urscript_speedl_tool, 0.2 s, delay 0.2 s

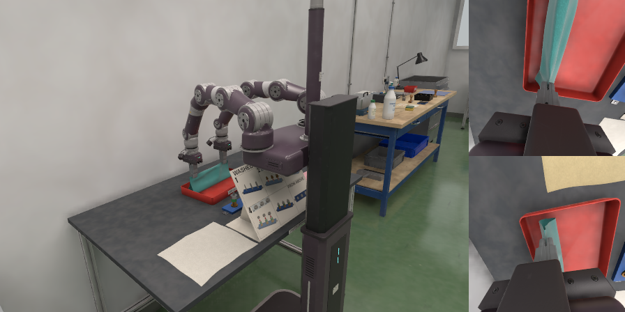R -88 657 1722, 1 100 1, 78 0 -63, 2. L -234 658 1539, 0 100 0, 78 0 -63, 2. Base. Camera 761, -1 34 94, 100 4 0

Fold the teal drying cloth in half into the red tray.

speedl(in_tool([-0.001, 0.041, 0.036, 0.00, 0.00, 0.00]), a=5) # right
rq_move(248) # right
speedl(in_tool([0.000, 0.040, 0.036, 0.00, 0.00, 0.00]), a=5) # left
rq_move(246) # left
set_base([0.000, 0.000, 0.00])
